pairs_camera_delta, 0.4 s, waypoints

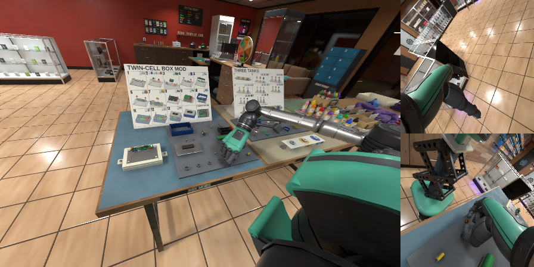R 126 114 533, -12 83 55, -64 36 -68, 7, tips 17 31 106, 18 63 107, 6 44 73, -10 40 66, -21 39 59. L -550 44 27, -9 80 59, 95 25 -20, 96, tips 15 12 123, 21 -106 124, 4 -106 125, -13 -107 122, -28 -104 102. Base. Head -40 30. Camera 398, 9 -81 -59

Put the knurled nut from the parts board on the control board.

R: position x=+0 y=+2 z=+2 rotation rx=+0.1 ry=+0.0 rz=+0.0 grip=-6 thumb thumb_x=+0 thumb_y=+4 thumb_z=+0 index index_x=+0 index_y=-5 index_z=+1 middle middle_x=+0 middle_y=+0 middle_z=+1 ring ring_x=+0 ring_y=+0 ring_z=-1 little little_x=+0 little_y=-1 little_z=+0 | L: position x=+0 y=+0 z=+0
